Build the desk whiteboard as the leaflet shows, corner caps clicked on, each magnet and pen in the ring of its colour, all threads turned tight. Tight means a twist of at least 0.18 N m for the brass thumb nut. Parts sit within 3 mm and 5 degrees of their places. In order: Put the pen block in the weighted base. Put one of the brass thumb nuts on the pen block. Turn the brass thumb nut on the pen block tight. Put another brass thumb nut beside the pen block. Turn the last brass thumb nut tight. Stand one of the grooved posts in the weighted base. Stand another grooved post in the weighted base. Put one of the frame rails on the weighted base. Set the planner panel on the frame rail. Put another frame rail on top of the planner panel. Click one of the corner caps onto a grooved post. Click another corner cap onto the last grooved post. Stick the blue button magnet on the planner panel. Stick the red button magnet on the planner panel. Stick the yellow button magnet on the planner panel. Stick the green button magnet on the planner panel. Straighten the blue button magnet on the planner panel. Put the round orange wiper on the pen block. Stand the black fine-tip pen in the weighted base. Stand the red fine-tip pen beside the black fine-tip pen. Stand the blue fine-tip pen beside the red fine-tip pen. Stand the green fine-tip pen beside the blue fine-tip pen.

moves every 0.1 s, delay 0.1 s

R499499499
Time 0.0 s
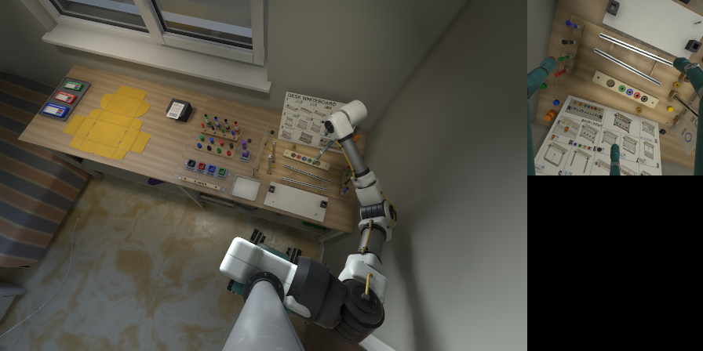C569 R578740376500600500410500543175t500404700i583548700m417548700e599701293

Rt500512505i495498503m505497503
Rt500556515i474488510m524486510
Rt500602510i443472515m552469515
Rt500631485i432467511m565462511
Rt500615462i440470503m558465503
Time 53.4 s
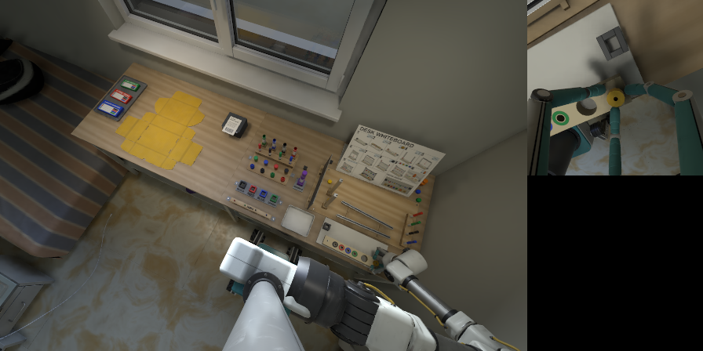C568 R635799256500600501515501401031t500478699i519511699m481511700e637658193

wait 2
Rt500502501i499499501m503498500
Rt500504501i497498501m505497500
Rt500505500i496497500
Rt500506500i495497500m505497500
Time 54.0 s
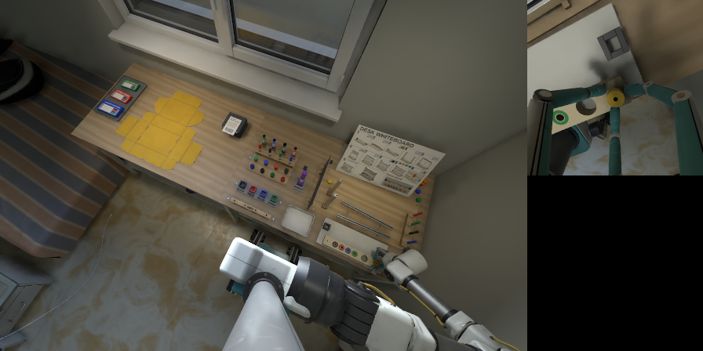C568 R635799256500600501515501401028t500480700i518511700m483510700e637658193

Rt500506500i495497500m501500500
Rt500502499i498498499m503498499
Rt500505497i492495496m509495496
Rt500508497i488493495m514492495
R499498499500502499500i489493496m513493496
R499498499500511499500m512494496
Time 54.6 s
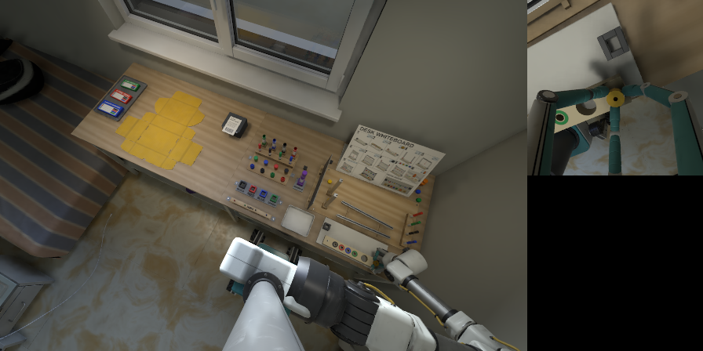C568 R635799256500600501515501401021t500484699i515509699m485508700e637658193

R499498499500524500500t500508497
R499498500500543500500i489494496
R499498500500558500500
R499498499500568500500i488496496m511492496
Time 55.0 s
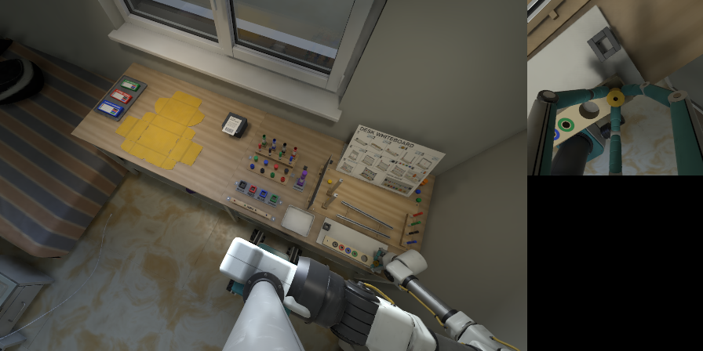C568 R635799256500600501491501400021t500484699i515508699m486509700e637658193

R499498499500572500500
R499498499500573500500
R498498499500573500500
R498498500501573500500
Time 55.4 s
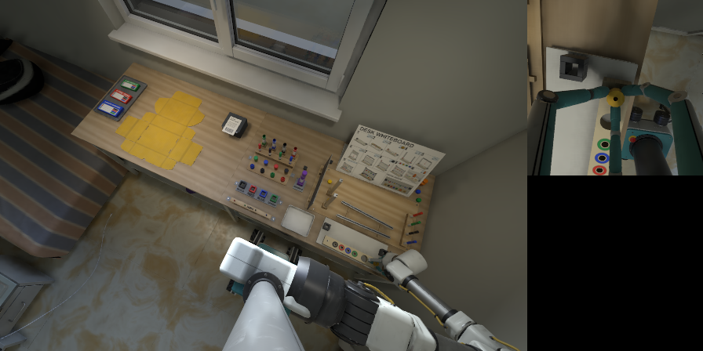C568 R635799256500600500421500438021t500484699i515508699m486509700e637658193

R498498500501573500500
R498498500501573500500
R498498500500573501500i488496496m510492496
R498498500500573501500
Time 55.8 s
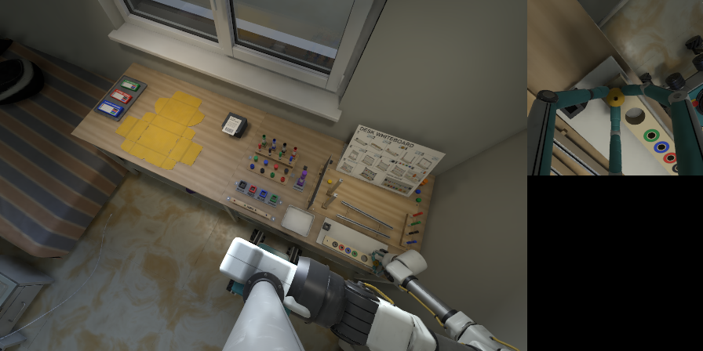C568 R635799256500600501402500519021t500484699i515508699m486509700e637658193

R498498500500573501500
R498498500500573500500
R498498500500574500500
R498498500500574500500
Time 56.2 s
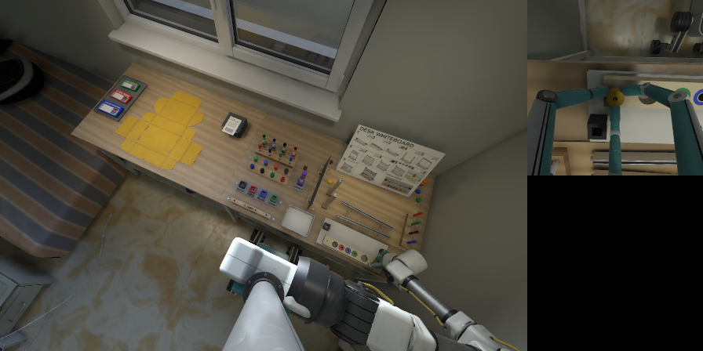C568 R634799256500600500460500592021t500484699i515508699m486508700e637658193

R499498500501573500500
R499498500501573500500
R499498500501573500500
R499498500500573500500
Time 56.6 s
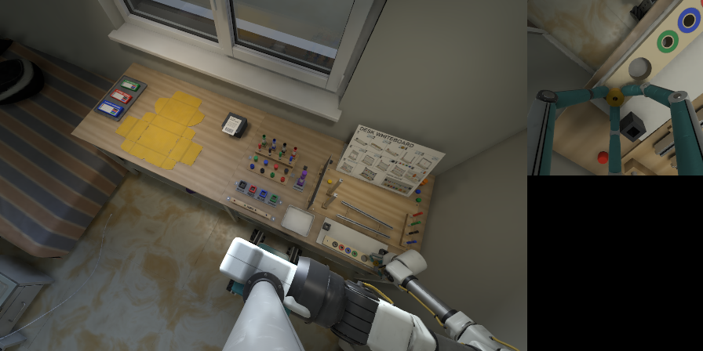C568 R634799256500600501534499594021t500484699i515508699m485508700e637658193

R499498500500573500500
R499498500500573500500
R499498500501573500500
R499498500501573500500t500510497i487496496m512492495
